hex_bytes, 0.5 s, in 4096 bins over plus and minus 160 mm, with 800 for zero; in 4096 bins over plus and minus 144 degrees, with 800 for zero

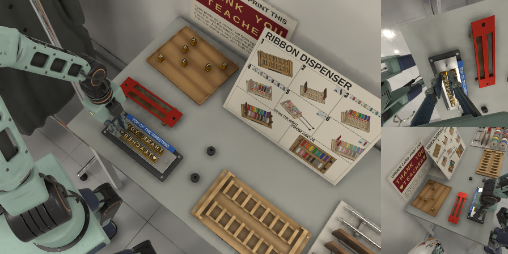R -181 1066 447, 13 99 -9, 62 -1 79, 18. Camera 1129, 3 92 39, 100 -3 0

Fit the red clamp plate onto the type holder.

802C6C75C7FF8547F5857
